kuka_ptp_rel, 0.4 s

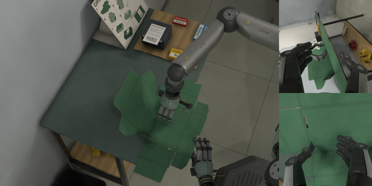R joints 94 13 -110 86 -69 1 74, 559 -36 832, 8 2 -100, 1 100 2, 61, tips 0 -40 145, 23 39 147, 0 39 147, -23 39 147. L joints 48 65 -120 122 37 9 23, 385 86 830, 52 -83 -18, 16 30 -94, 75, tips 0 47 145, 23 -45 147, 0 -45 147, -23 -45 147. Torso joints 701. Base. Camera 284 731 2371, 24 -45 -86, -92 -40 -5

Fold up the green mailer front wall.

R: PTP_REL {A1 -0.90, A2 -1.18, A3 -2.42, A4 -2.19, A5 2.58, A6 0.26, A7 -0.78}
R: GRIP(61.7)
L: PTP_REL {A1 2.10, A2 -0.62, A3 -1.53, A4 -0.49, A5 0.36, A6 -0.36, A7 1.26}
L: GRIP(75.7)
SET_torso({t1 -1.4})
